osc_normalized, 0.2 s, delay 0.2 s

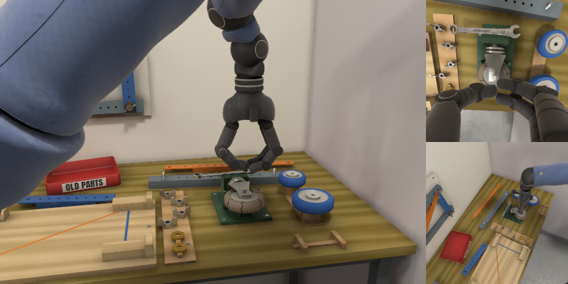R 405 -716 122, -1 0 -100, -16 -99 0, 0, tips 0 -11 158, 15 9 160, -15 8 160. Base. Camera -316 -415 434, 91 -28 -30, -30 -96 -2

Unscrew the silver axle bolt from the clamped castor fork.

[0.010, 0.003, -0.024, -0.003, 0.000, -0.512, 0.81, 0.000, 0.000, 0.000, 0.000, 0.006, -0.002, 0.000, 0.000, 0.000, 0.000, 0.000, 0.000]
